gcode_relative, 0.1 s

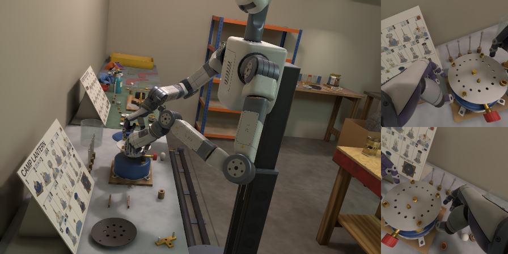R 483 -77 962, -3 34 -94, 100 10 0, 30, tips 17 17 124, 15 79 125, 6 44 74, -10 40 66, -22 39 60. L 468 85 962, 4 -34 -94, -100 -10 0, 30, tips 18 -16 124, 15 -79 125, 6 -44 74, -10 -40 66, -21 -39 60. Base. Camera 513 1325 1538, -19 -92 -33, -98 14 15

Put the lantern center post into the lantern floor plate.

T1 G91 G1 X0.2 Y-0.9 Z2.1 A0.0 B0.0 C0.0 S30.2
T1 M100 (thumb) -0.1 1.9 -0.1
T1 M100 (index) -1.3 -1.7 0.1
T2 G91 G1 X0.0 Y-0.3 Z2.0 A0.0 B0.0 C-0.5 S27.3
T2 M100 (thumb) -0.4 -5.7 -0.7
T2 M100 (index) 0.0 5.2 0.0
